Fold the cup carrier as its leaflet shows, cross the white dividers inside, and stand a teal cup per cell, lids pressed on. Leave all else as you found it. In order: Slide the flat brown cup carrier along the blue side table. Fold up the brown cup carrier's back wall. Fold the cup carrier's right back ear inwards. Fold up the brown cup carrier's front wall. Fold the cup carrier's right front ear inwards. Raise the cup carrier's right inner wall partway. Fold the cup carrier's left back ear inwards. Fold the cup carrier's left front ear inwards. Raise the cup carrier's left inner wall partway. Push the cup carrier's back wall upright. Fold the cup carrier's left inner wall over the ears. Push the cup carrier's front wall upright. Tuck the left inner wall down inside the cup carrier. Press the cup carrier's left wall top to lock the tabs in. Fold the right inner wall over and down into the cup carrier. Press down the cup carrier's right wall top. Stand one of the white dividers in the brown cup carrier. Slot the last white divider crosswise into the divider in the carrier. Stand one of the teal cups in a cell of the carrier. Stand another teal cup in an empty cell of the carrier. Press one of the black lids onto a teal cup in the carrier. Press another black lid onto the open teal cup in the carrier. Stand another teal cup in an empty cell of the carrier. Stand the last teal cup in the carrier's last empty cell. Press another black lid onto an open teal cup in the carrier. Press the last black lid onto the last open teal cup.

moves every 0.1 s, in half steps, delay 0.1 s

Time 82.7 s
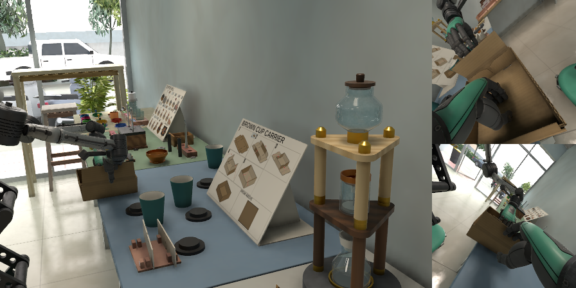C514 R404610598486592536466461586048t515534625i521596625m504598626r488596622l472597606e367544509 L385629643501600500455500589025t516472623i522432625m504431625r488428622l473426610e297584689

R488522541517500507500m499494499e493550517
R489528537517500509500i500501501m499496499e494550521 L495530507502500502500
R487534537513500507500m500500499e494546523
R487538535m500503501e494540523
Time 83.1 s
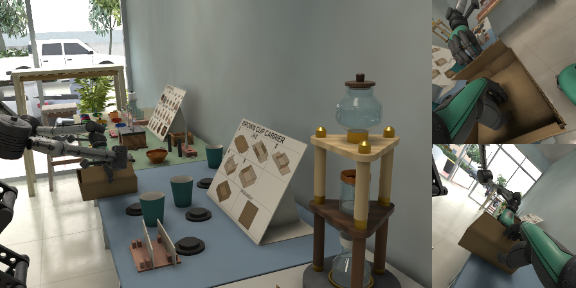C514 R401615607481586547469449580045t515534625i521594626m504593624r488596622l472597606e366555513 L385629643501600500455500589025t516472623i521432624m504431625r488428622l473426610e297584689

R491540531487500493500i500505500e500522520
R492544527471500487500i500506499m501503501
R496548518469500487500i500501499m501505501
R501546510473500490500m501504501
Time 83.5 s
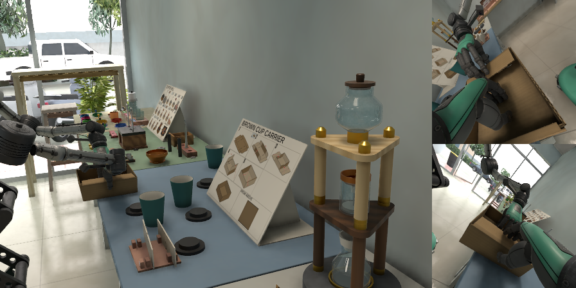C514 R399623611487593534466464587049t515534625i521599626m504597625r488596622l472597606e367557517 L385629643501600500455500589025t516472623i521432625m504431625r488428622l473426610e297584689

R502530504484500495500i500497500
R502516502i500496500m500500501
R502508502498500498500i500495501m500496500r499501500
Ri500494501m499493499
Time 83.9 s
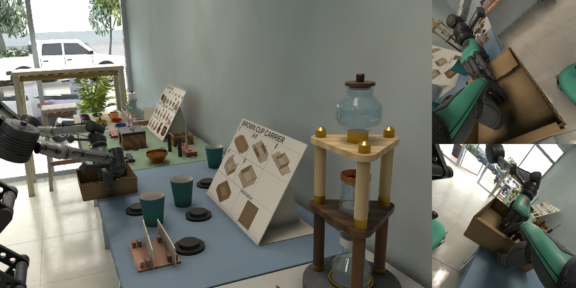C514 R399627611489595528465470589049t515534625i521596625m505598626r488596622l472597606e368557518 L385629643501600500455500589025t516472623i521432625m504431625r488428622l473426610e297584689

Ri500494501m499493498
Rt501502498m499494498r500499500l500499501
Rt500501498i500486500m500484499r500484500l498493503
Rt500500498i501483500m500487500r500483500l498494502
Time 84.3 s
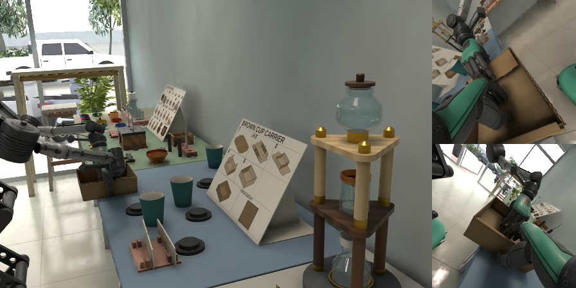C514 R399627612490596528465470589043t515534624i521592626m504592624r487593622l472595607e368557518 L385629643501600500455500589025t516472623i521432625m504431625r488428622l473426610e297584689

Rt500503498i501483500m500488501r500483500l497498501
Rt502507497i501483499m500488500r501485499
Rt503513496i501483498m500489500r501485498l498504498
Rt504516495i500483497m500489500r501484497l500502499
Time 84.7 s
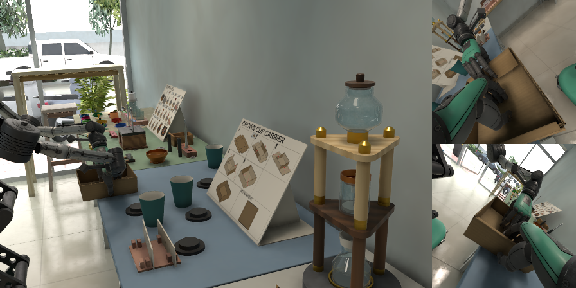C514 R399628612490596527465471589027t515535622i522576626m504578625r487576622l469592608e368557519 L385629643501600500455501589025t516472623i522432625m504431625r488428622l473426610e297584689

Rt504518495i499484497m501489500r501484496
hold
Rt499496503i498502501m500501500r500504500l499504499
Ri497505501m500504498r499508501
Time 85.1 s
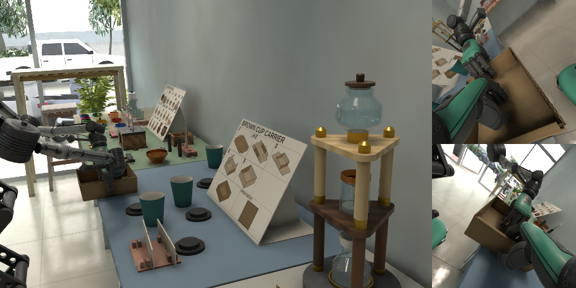C514 R399627611490596527464471589022t516535624i521571625m504572626r488571621l470592608e368557519 L385629643501600500455500589025t516472623i522432625m504431625r488428622l473426610e297584689

Rt498496503i496507501m500505498r499511501l499503499
Ri496505500m500503497l500498500
Rt499501500i498500500m500498498r500499500
R504504500494500499500t500502499i501496499m500493499r501495500l501497501
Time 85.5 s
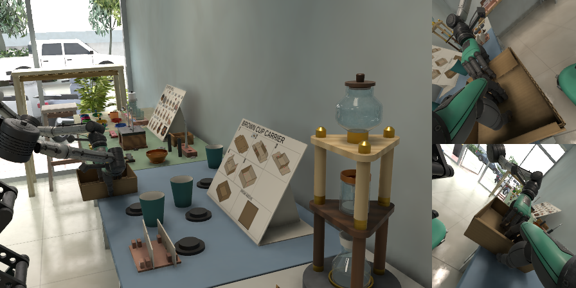C514 R399627611490596527465471589031t514532626i518579626m504578624r487579622l470591608e368557518 L385629643501600500455501589025t516472623i521432625m504431625r488428622l473426610e297584689

R502502504479500494500r501494500l501494501
R501500508469500489500t501501499
R499498508465500487500r500497499l501496500
R499500506465500487500t502501498i500498500m500496499r500499499l501496500e526458526
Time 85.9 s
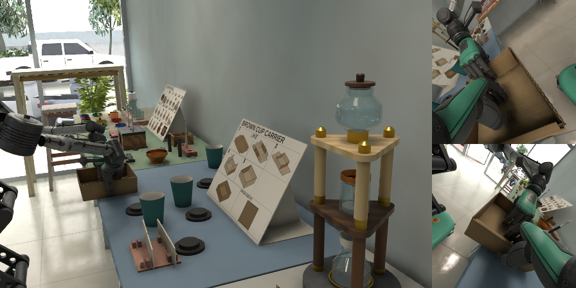C514 R399627612497600508463491593026t515533625i519574625m504573624r488574622l471585609e372551521 L385629643501600500455501589025t516472623i521432625m504431625r488428622l473426610e297584689

R499502506465500487500l501495500
R499502508465500487500
R499502508463500485500t501505497i500498499
R501502506469500487500t501508497
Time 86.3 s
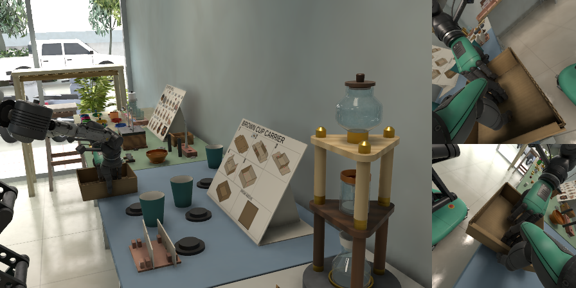C514 R399626612508598481464520591024t516533623i519573625m504571623r488573621l472581609e377543529 L385629643501600500455500589026t516472623i521432625m504431625r488428622l473426610e297584689

R502502504483500493500t501511497
Rt500514497
R504502500t500517497
Rt500518496
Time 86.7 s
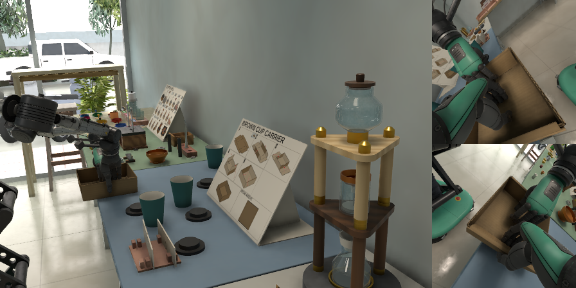C514 R399626612511596475465527589023t516535624i519573624m504573623r488573621l472580609e378542532 L385629643501600500455500589026t516472623i521432625m504431625r488428622l473426610e297584689

Rt500505497i501496500m500500501r500497500l500495500
Rt502519491i501488498m500495500l500492500
R502502504t504532482i501480495m501490498
R502500502t504534482r500496499
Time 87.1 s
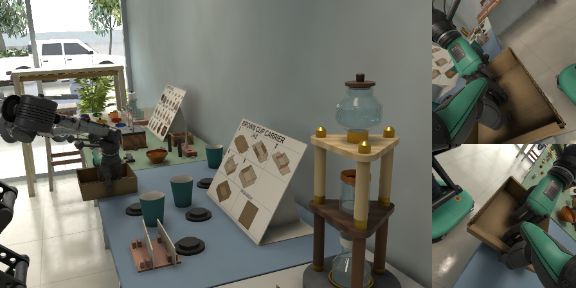C514 R399626612511596475465527590022t516536623i521572624m504573624r488571621l472573609e378542532 L385629643501600500455500589026t516472623i521432625m504431625r488428622l473426610e297584689

R502500500i500481495m500490498r500496499l500498500
R502498500
Rm500489498
R502496500r500496499
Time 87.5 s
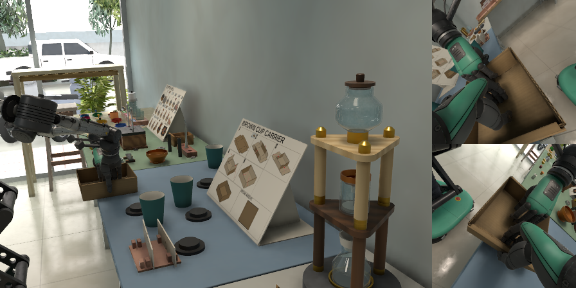C514 R399626611511596475465527590018t516538623i521570624m504572624r488570621l472572609e378542531 L385629643501600500455500589026t516472623i522432625m504431625r488428622l473426610e297584689

R502492502
Rt504531484i500481495m500490497r500496500l500498500
R501488506m500491497l500497500
R501486508i500482494m500491497r500496500
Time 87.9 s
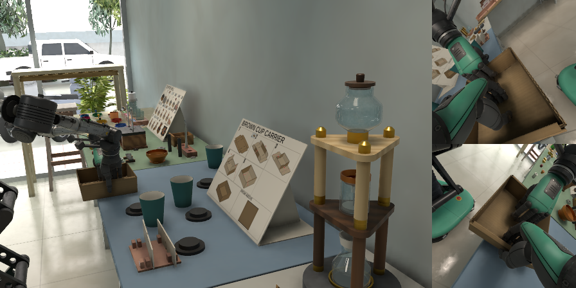C514 R400626610510596474465528589006t516545621i521565624m504566623r488566621l472570609e378542531 L385629643501600500455500589026t516473623i522433624m504431625r488428622l473426610e297584689

R499486512t504527485i499483494m501492498r500496499l500497500
R499486512i499482494l500497500 L495530508
hold
R499488510t505528484m500492497l500498500
